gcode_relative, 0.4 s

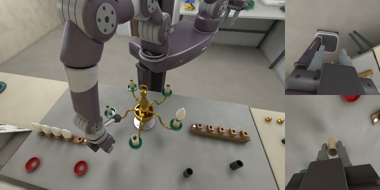R 191 -553 107, 0 0 -100, -95 -32 -1, 27. L 73 410 330, 0 0 -100, 100 -5 0, 42. Base. Camera 445 -539 670, -52 38 -76, 61 79 -3

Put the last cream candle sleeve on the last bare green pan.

T1 G91 G1 X-68.3 Y38.4 Z78.5 A0.9 B-0.3 C-11.0 S1.3
T2 G91 G1 X-0.4 Y0.2 Z-0.1
